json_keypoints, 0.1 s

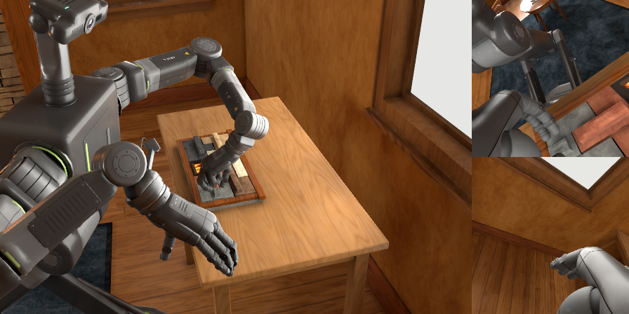R 409 -297 296, 0 -1 -100, 100 0 0, 96, tips 15 -12 123, 21 106 124, 4 106 125, -13 107 122, -28 104 102. L 323 237 61, -3 5 -100, 93 37 -1, 22, tips 15 -29 124, 23 -65 125, 6 -65 125, -10 -42 56, -22 -41 51. Base. Camera 602 -919 910, -15 83 -54, 99 15 -4
{"right": {"points": [409.4, -296.6, 415.8, 351.2, -297.3, 295.9, 467.2, -297.4, 295.8], "thumb": [14.9, -12.0, 123.1], "index": [21.1, 105.6, 124.2], "middle": [3.9, 106.3, 125.3], "ring": [-12.5, 106.7, 121.6], "little": [-28.2, 104.4, 102.2]}, "left": {"points": [326.3, 230.4, 180.5, 342.4, 244.5, 60.6, 303.8, 228.9, 60.8], "thumb": [14.9, -28.7, 123.8], "index": [22.7, -65.2, 125.1], "middle": [6.0, -65.4, 124.5], "ring": [-9.8, -42.1, 56.4], "little": [-22.2, -40.8, 51.1]}, "base": [0.0, 0.0, 0.000]}

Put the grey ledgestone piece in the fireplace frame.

{"right": {"points": [409.2, -296.6, 415.9, 351.0, -297.4, 296.0, 467.0, -297.6, 295.9]}, "left": {"points": [316.8, 224.4, 218.9, 342.2, 241.4, 98.9, 285.6, 218.6, 99.2], "thumb": [14.9, -19.0, 123.7], "index": [23.6, -74.2, 125.1], "middle": [6.0, -74.3, 124.5], "ring": [-9.8, -41.2, 60.8], "little": [-21.6, -39.4, 54.1]}, "base": [-0.1, 0.0, 0.000]}
